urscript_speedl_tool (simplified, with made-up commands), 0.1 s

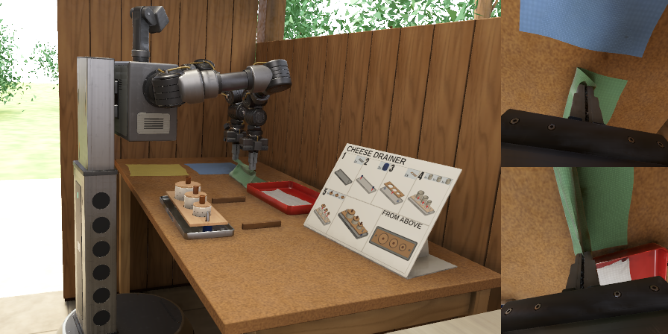R 29 366 1861, 0 100 0, 92 0 39, 2. L -48 366 2066, -1 100 0, 92 1 39, 2. Base. Camera 458, 1 19 98, 100 -6 0

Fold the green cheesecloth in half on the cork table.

right: speedl(in_tool([-0.011, 0.068, 0.048, 0.00, 0.00, 0.00]), a=5)
right: rq_move(246)
left: speedl(in_tool([-0.006, 0.081, 0.042, 0.00, 0.00, 0.00]), a=5)
left: rq_move(247)
set_base([0.000, 0.000, 0.00])
